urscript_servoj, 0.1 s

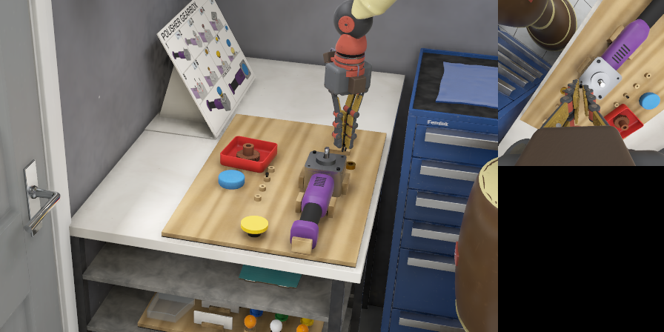R joints 16 1 34 107 0 39 -144, 474 -124 119, 0 0 -100, 79 62 0, 6. Torso joints 258. Base. Camera 385 1549 943, 15 -87 -48, -98 -19 2
servoj([0.2749, 0.0180, 0.5858, 1.8594, 0.0000, 0.6725, -2.5098])
rq_move(242)
set_torso([0.258])
set_base([0.000, 0.000, 0.0000])

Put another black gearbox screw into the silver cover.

servoj([0.2748, 0.0313, 0.5982, 1.8584, 0.0000, 0.6481, -2.5094])
rq_move(255)
